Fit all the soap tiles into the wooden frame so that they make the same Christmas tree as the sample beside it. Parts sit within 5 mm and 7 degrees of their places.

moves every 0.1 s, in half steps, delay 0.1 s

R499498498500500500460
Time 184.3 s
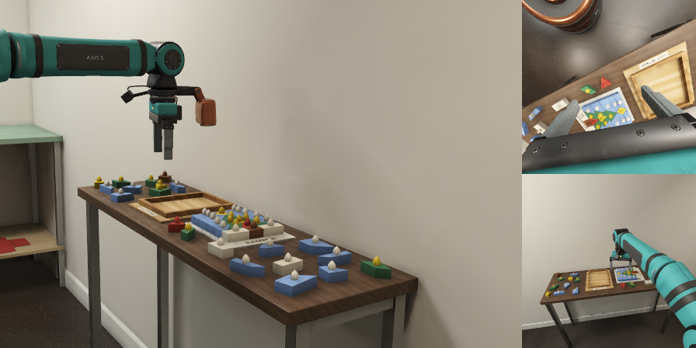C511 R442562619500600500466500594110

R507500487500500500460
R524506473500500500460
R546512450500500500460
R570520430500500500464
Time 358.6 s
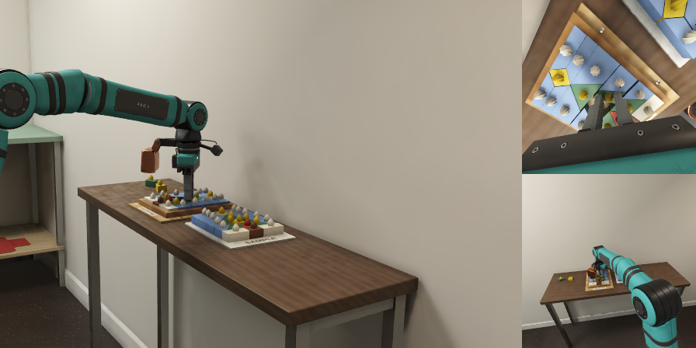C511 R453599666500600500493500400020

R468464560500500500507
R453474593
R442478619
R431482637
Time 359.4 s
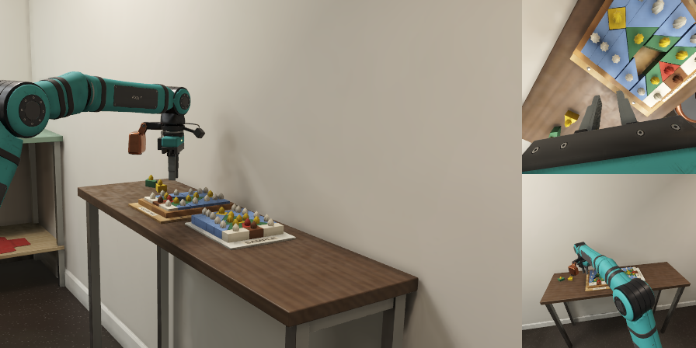C511 R435592702500600499492499400027

R422502653
R422506653
R423508649
R427510644
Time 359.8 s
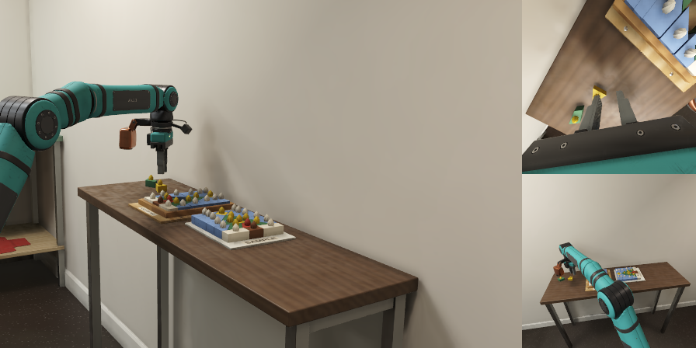C511 R423593726500600500492500400027

R433510629
R445510605
R460506574
R477502541
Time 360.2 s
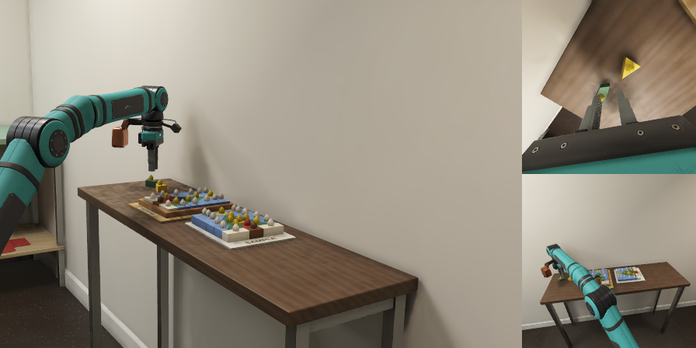C511 R414595744500600500492500400027

hold
hold
hold
hold
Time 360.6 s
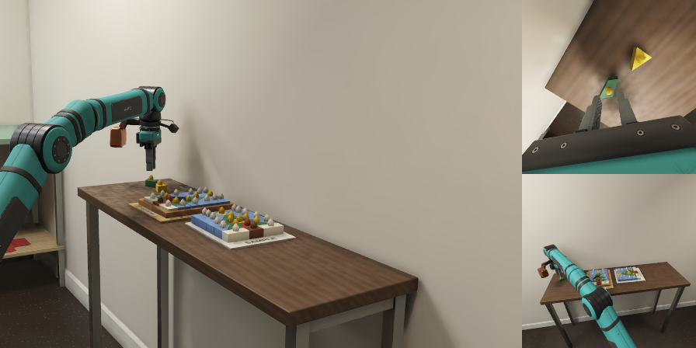C511 R413595746500600500492500400027

hold
R499518498500502500500
R499538496
R499546496
R499540496
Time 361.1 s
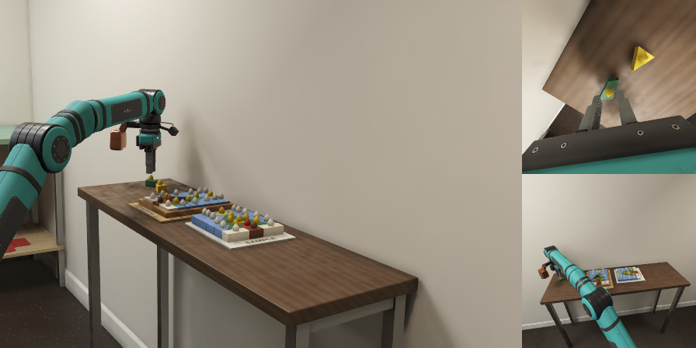C511 R413600746500600500491500400027

R499524498
R499514498
hold
hold
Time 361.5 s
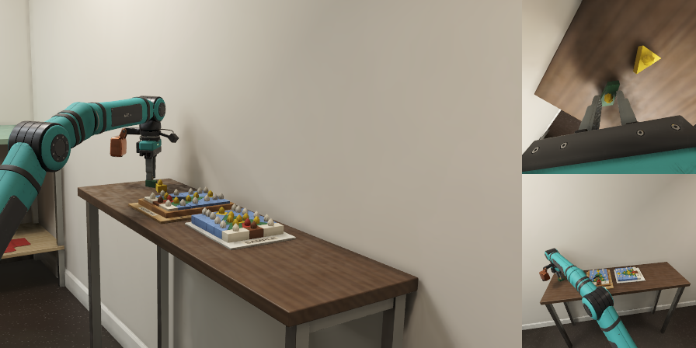C511 R413604746500600500491500400027

hold
R499496498502500501479
hold
hold
R499496498500500500500
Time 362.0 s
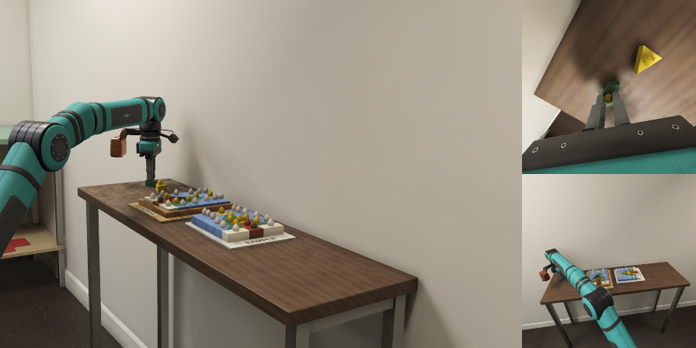C511 R413604746500600500491500400014

R499488498
R499470498
R503448488500498500500
R512428470500492500500
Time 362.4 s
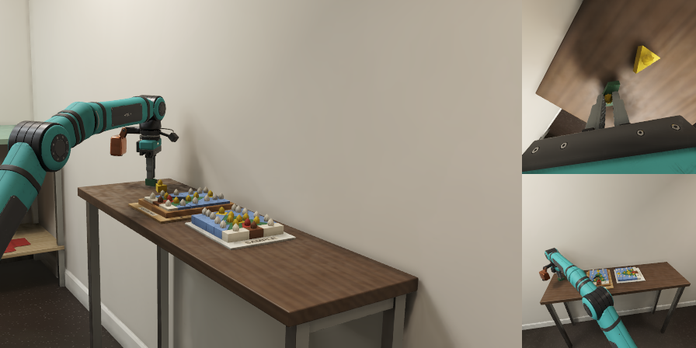C511 R413601746500600500491500400014

R526420443500484500500
R537424415500476500500
R548440391500468500500
R556458376500464500500
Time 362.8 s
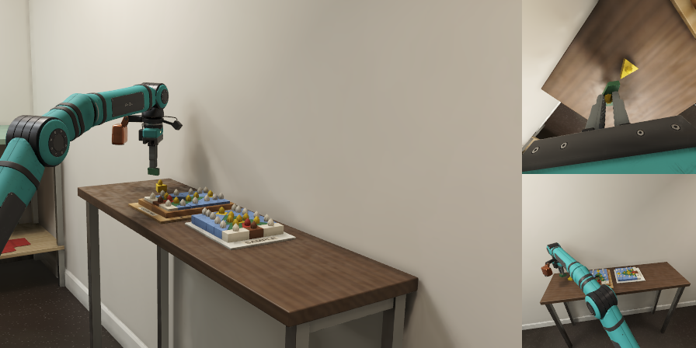C511 R418590736500600500502500400014

R558474366500460500500
R561484363500460500500
R560492361500460500500
R562496361500460500500
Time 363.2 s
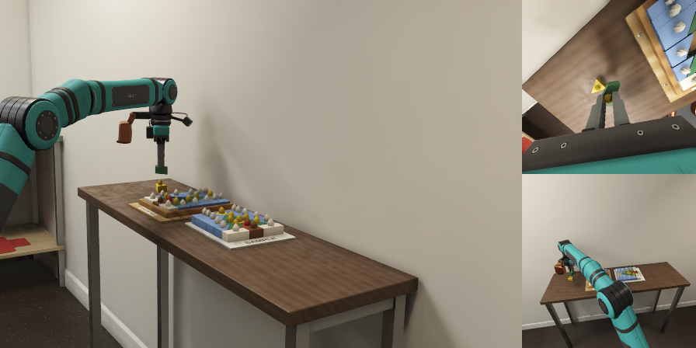C511 R427587715499600501524501403014

R562498361498460499500
R562502361498460499500
R559504363499460498500
R558506366501462498500
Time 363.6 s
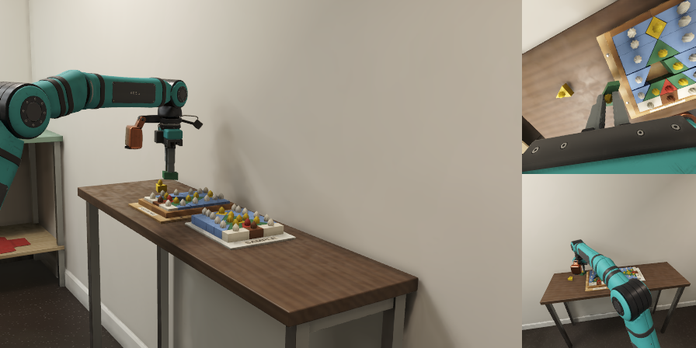C511 R437588695499600500544501410014

R550506381500466500500
R543506402500472500500
R531504432498480499500
R517502459
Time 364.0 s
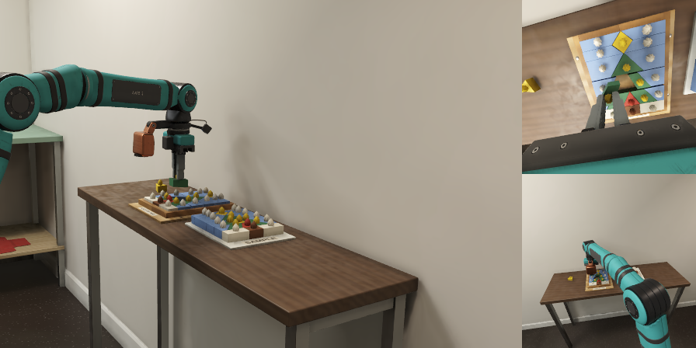C511 R445589678499600501559501419014

hold
hold
hold
hold
R499514498502498501500
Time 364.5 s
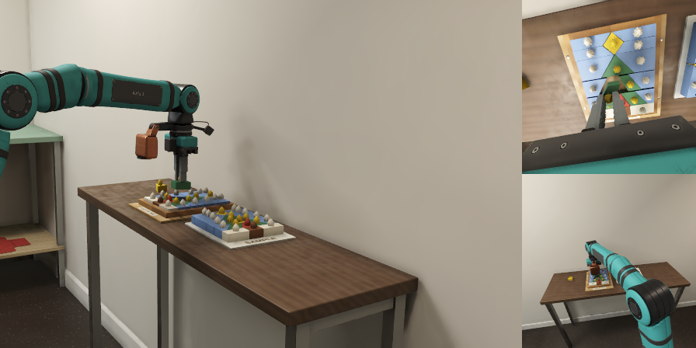C511 R446589676500600500560500420014

R499534498502498499500
R499548498
R499550498
R499544498
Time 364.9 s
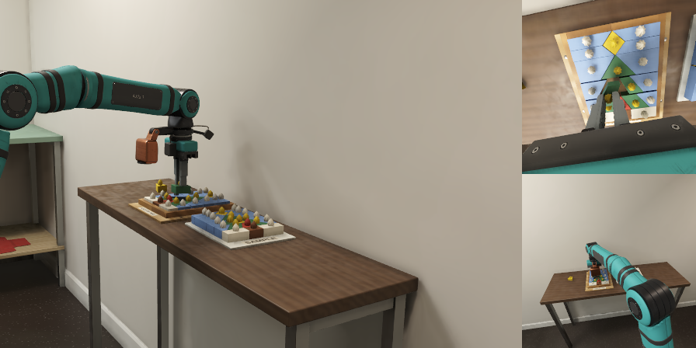C511 R446595676500600501561500421014

R499536498
R498526499
R496514501
hold
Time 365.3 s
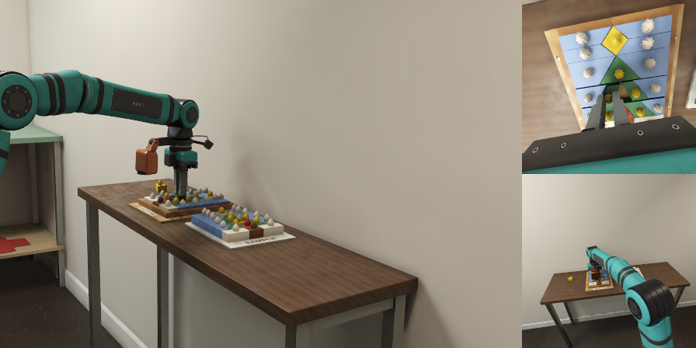C511 R446601676500600501561500421014

R498500499
hold
hold
R499498498500500500510
R499496498500500500507
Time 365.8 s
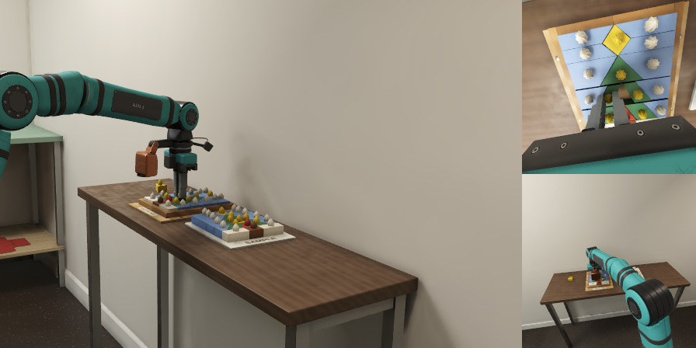C511 R446601676500600501561500421014

hold
hold
R499488498
R499470498
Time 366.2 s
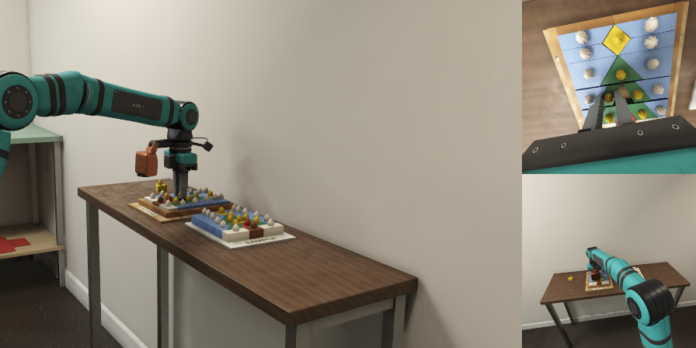C511 R446601676500600501561500421021

R494458507
R487454526
R473464555500500500507
R463474585500502500500
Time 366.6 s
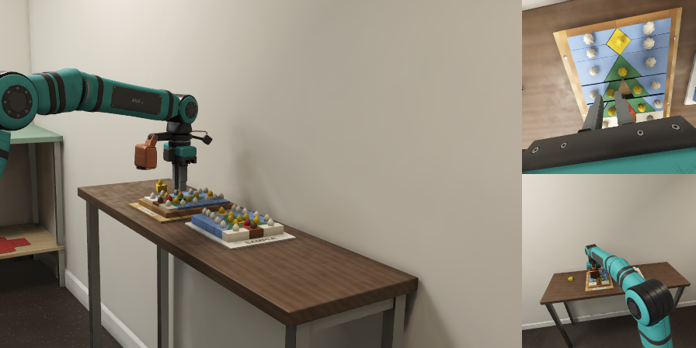C511 R444595680500600501561500421028

R452482609
R444486624500504500500
R440492633
R439496637500504500500
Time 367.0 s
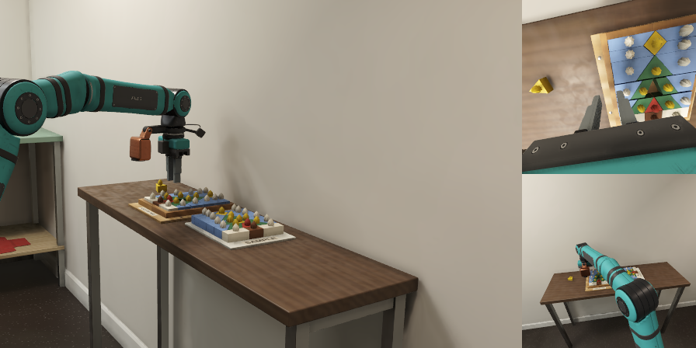C511 R436593698500600500560500420028

R439502637
R442506634
R446506618500502500500
R455506598
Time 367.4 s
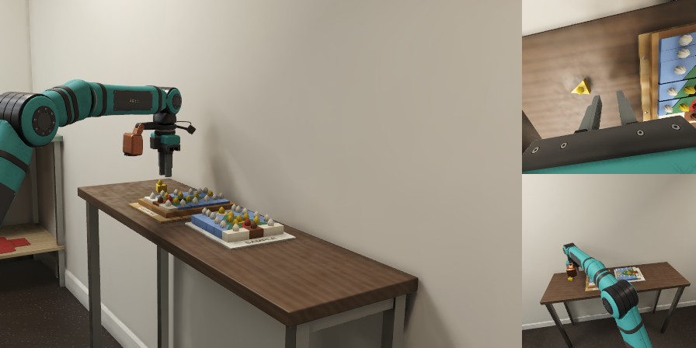C511 R427594719500600499559499419028

R468504568502502501500
hold
hold
R497498503
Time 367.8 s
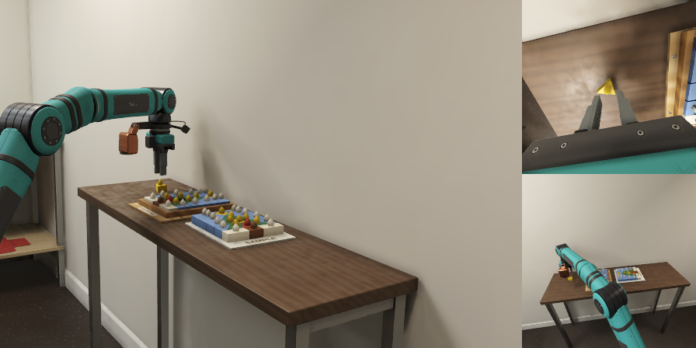C511 R423595727500600500558500418028

hold
hold
hold
R499518498
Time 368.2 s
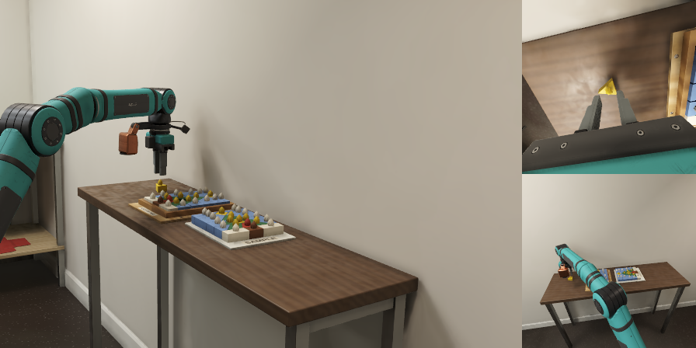C511 R423595728500600500558500419028

R499538498
R499546498
R499540498
R499524498
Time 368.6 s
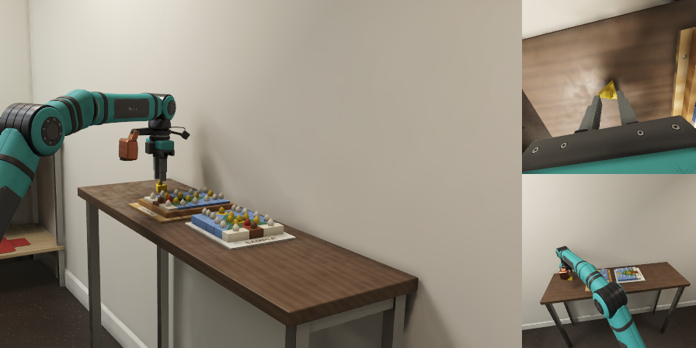C511 R423602728500600500558500419028

R499512498
R499504498
R499500498500500500479
hold
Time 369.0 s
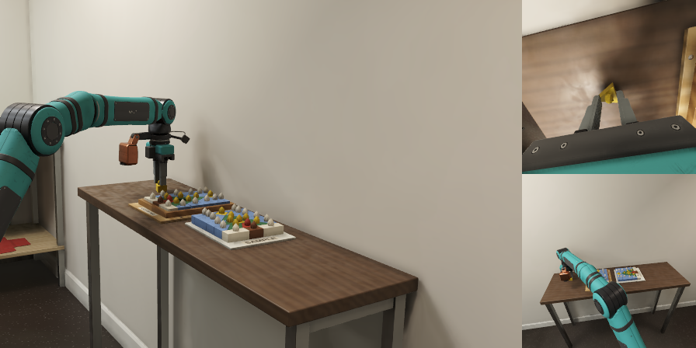C511 R423604728500600500558500419018

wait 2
R499494498
R499478498
R502458494500504500500
R507436481500516500500
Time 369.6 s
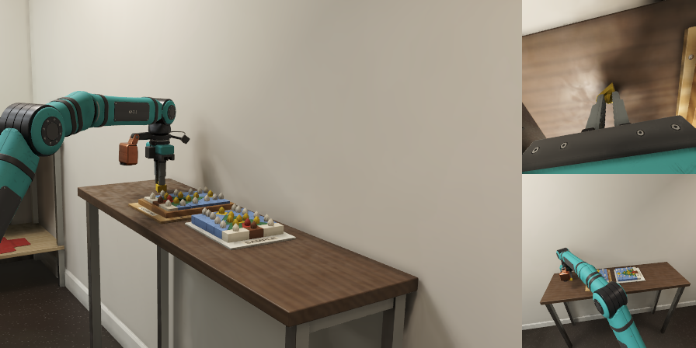C511 R423603728500600500558500418014

R515424460500532500500
R527424431500556500500
R538432404500578500500
R547450386500594500500
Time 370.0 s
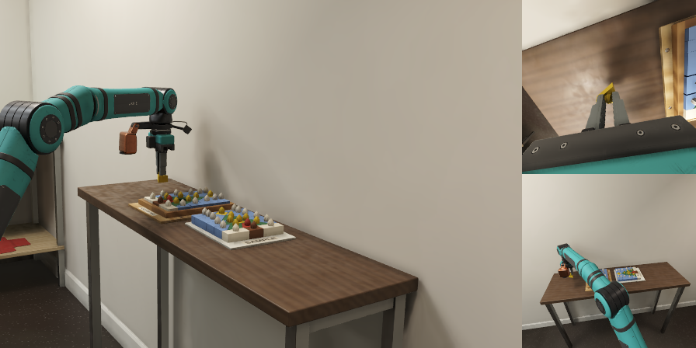C511 R426592722500600500541500409014

R550470375500602500500
R553484371500608500500
R552492367501610498500
R552496367501610498500
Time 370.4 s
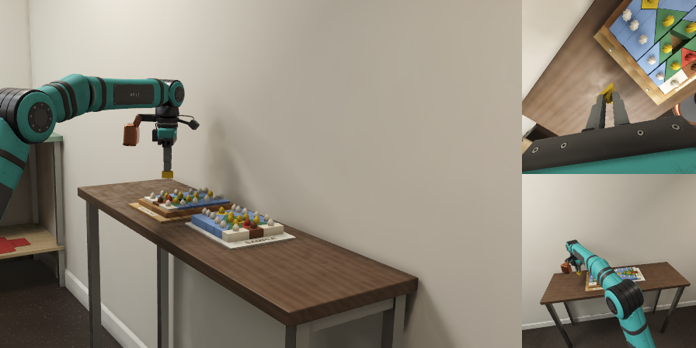C511 R434588703500600500488500401014

R554500367501610498500
R551504371500608500500
R549506378500602500500
R540506395500588500500
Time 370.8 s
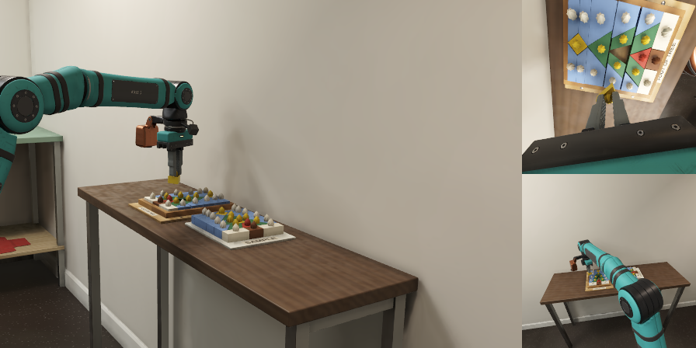C511 R443588683500600500435500424014

R532504417500568500500
R520502447500544500500
hold
hold
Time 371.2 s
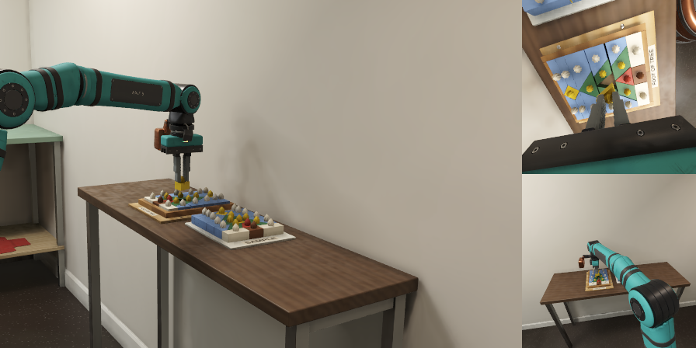C511 R448589671500600500412500452014

hold
hold
hold
R499516496
R499534496
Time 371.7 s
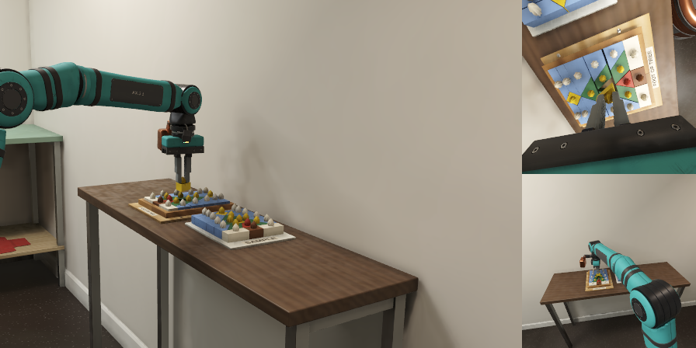C511 R448589671500600500411500454014

R499548498
R499550498
R499546498
R499538498
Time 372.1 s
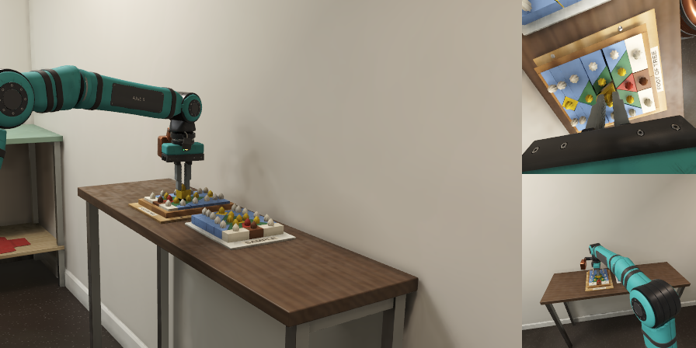C511 R448597671500600500411500454014

R499526498
R499514498
hold
hold
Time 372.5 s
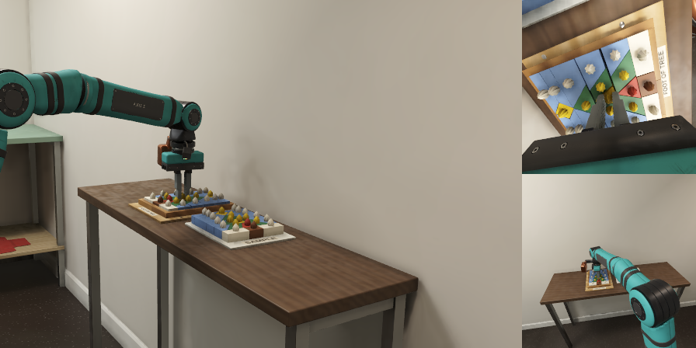C511 R448601670500600500411500454014

hold
hold
R499498498500502500510
R499498498500502500507
